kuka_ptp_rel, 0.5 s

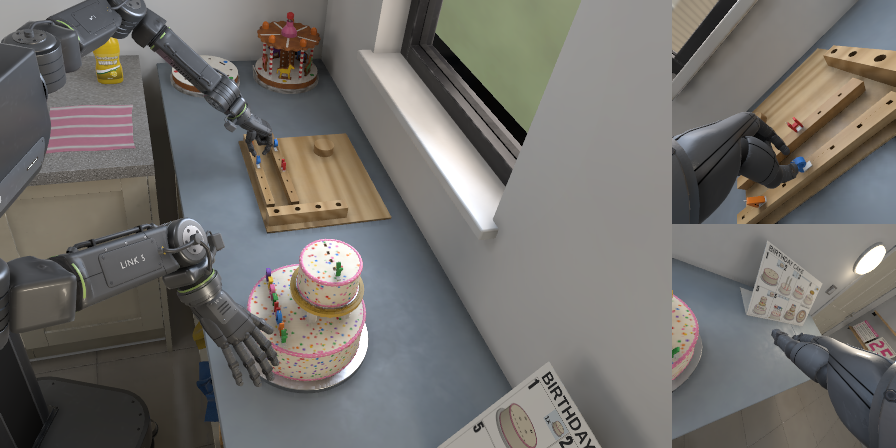R joints 111 39 -122 111 60 -73 105, 545 -178 1131, 0 0 -100, 90 -43 0, 26, tips 58 74 72, 27 109 92, 5 116 97, -17 109 93, -38 93 80. L joints 88 89 -127 89 49 -21 59, 423 576 961, 0 0 -100, -91 -41 0, 6, tips 13 -27 104, 13 -54 105, 5 -36 62, -8 -34 55, -18 -33 50. Torso joints 880. Base. Camera 678 -719 1909, -1 75 -67, 98 12 12

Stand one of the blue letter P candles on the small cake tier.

R: PTP_REL {A1 0.05, A2 0.09, A3 -0.01, A4 0.17, A5 -0.05, A6 -0.04, A7 0.07}
L: PTP_REL {A1 -4.13, A2 -2.71, A3 0.10, A4 -2.40, A5 -6.97, A6 2.78, A7 9.11}
L: GRIP(0.9)
L: SET_thumb({thumb_x 0.0, thumb_y -2.1, thumb_z 1.0})
L: SET_index({index_x 0.1, index_y 2.0, index_z -0.3})
L: SET_middle({middle_x -0.2, middle_y 0.0, middle_z 0.6})
L: SET_ring({ring_x -0.7, ring_y 0.1, ring_z 1.2})
L: SET_little({little_x -0.3, little_y 0.0, little_z 1.3})
